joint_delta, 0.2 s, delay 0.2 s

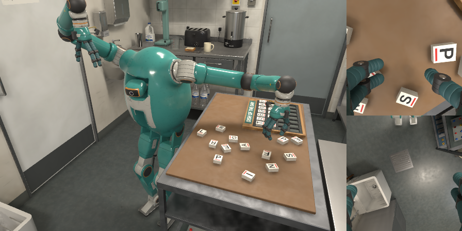R joints 124 43 -59 83 120 -115 -11, 370 -40 387, 0 0 -100, 0 100 0, 126, tips 0 -75 146, 12 74 147, -12 74 147. L joints -51 54 76 91 -102 109 104, -19 715 84, 1 -1 -100, -86 51 -2, 55, tips 0 37 145, 12 -36 146, -12 -36 146. Torso joints 483. Base. Camera 979 947 679, -68 -56 -47, -62 78 -2

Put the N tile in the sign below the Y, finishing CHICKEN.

R501500501500501499501500 L573673362355534423412501t500500500i500499500m500500500 B500500500
